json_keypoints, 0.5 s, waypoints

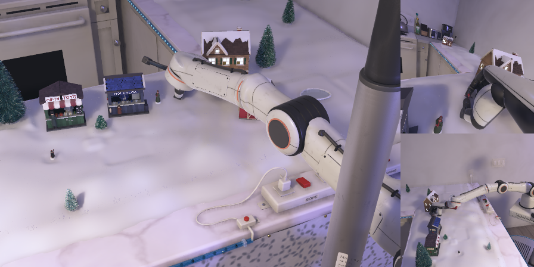R 692 714 6, 30 32 -90, 96 -9 28, 0, tips 24 52 154, 26 77 156, 9 64 92, -15 60 81, -31 59 74. Camera -581 173 824, 76 29 -58, 36 -93 0
{"arm": {"points": [656.6, 675.4, 113.6, 682.5, 715.3, 3.0, 701.6, 713.5, 8.6], "thumb": [24.5, 51.8, 154.2], "index": [26.3, 77.4, 156.1], "middle": [9.4, 63.6, 91.6], "ring": [-14.5, 59.7, 81.4], "little": [-31.0, 58.7, 74.2]}}

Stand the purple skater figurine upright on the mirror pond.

{"arm": {"points": [655.7, 675.3, 139.1, 681.4, 715.2, 28.4, 700.9, 713.4, 34.1], "thumb": [25.3, 56.0, 152.6], "index": [27.3, 74.3, 154.5], "middle": [9.4, 63.7, 91.8], "ring": [-14.8, 60.1, 81.0], "little": [-30.2, 58.2, 74.6]}}
